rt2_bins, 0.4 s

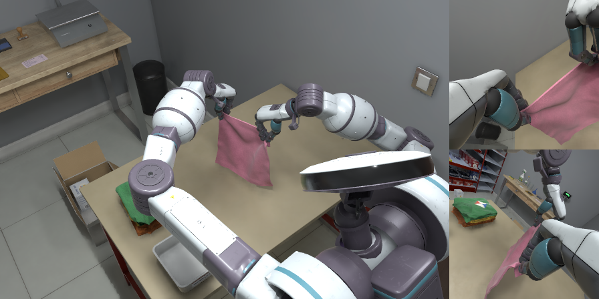R 648 -235 278, 12 4 -99, 95 30 13, 0, tips 20 47 153, 25 65 155, 5 62 154. L 847 -201 283, 15 1 -99, -19 98 -2, 0, tips 22 -46 154, 30 -64 155, 6 -61 154. Base. Camera -140 536 1307, 57 -42 -70, -63 -77 -5

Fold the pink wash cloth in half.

0 128 128 128 128 128 128 255 128 128 128 128 128 128 128 128 128 128 128 128 128 128 128 255 128 128 128 128 128 128 128 128 128 128 128 128
